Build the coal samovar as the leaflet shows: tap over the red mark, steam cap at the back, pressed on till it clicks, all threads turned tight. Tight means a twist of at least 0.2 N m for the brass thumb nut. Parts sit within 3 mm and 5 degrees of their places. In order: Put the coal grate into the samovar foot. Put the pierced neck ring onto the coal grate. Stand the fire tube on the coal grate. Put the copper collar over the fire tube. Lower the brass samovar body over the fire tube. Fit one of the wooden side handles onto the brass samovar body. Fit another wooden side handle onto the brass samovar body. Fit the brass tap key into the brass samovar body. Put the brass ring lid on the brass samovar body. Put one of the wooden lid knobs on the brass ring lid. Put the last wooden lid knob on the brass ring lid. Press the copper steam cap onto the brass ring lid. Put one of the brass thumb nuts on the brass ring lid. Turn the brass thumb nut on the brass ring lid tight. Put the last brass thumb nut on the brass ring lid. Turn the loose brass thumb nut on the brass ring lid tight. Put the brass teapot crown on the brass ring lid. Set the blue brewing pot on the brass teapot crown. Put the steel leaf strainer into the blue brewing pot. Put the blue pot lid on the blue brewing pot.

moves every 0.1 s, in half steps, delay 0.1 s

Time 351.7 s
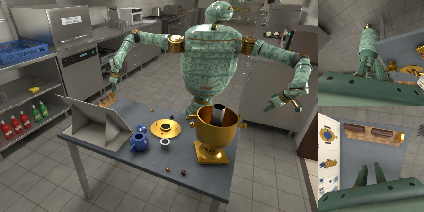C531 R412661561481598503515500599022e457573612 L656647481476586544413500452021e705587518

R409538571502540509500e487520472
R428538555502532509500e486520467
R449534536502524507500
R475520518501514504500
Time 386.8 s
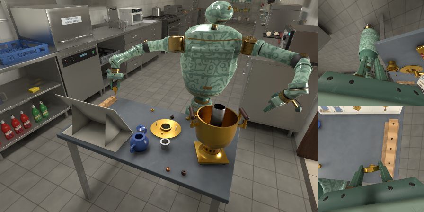C531 R420662569495594467401499514042e475594635 L656647481476586544412500452021e705588518

R586468407e484478490
R588470409e476476481
R592472410499496498500e470482472
R594474411e465488462
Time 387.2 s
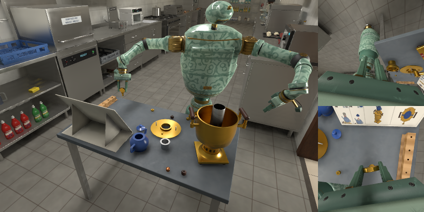C531 R439656550495594466401499513042e470590632 L656647481476586544412500452021e705587518

R593476413500496500500e459488452
R595476415e455488445
R598478418498496499500e452488430
R599476421e451484413
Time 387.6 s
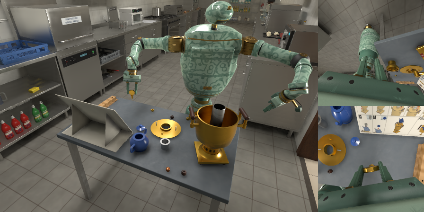C531 R459651531496594466401499510042e461587619 L656647481476586544412500452021e705587518

R601478423e450486400
R603480424500498500500e454484383
R604480426500496500500
R606480428
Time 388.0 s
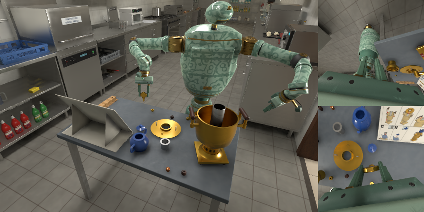C531 R481647515496594466400499508042e451583594 L656647481476586544412500452021e705588518

R609482431499496498500
R609482431
R610484434e525468341
R612484436498498499500
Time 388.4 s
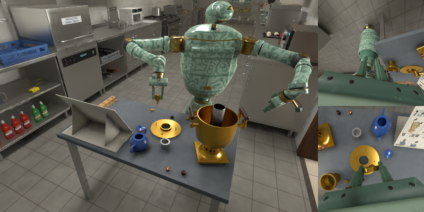C531 R505643500497594466400500506042e452577560 L656647481476586544412500452021e705588518

R613486439498496499500
R615488441
R616490444501496498500
R618492446
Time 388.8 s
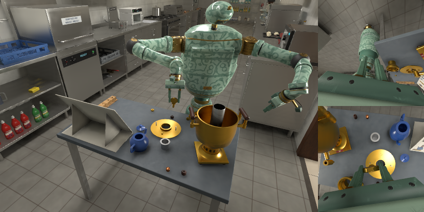C531 R526641489498594466400499505042e463572537 L656647481476586544412500452021e705588518

R616496450499498498500
R615502456498498499500
R600510464498496499500
R573520474
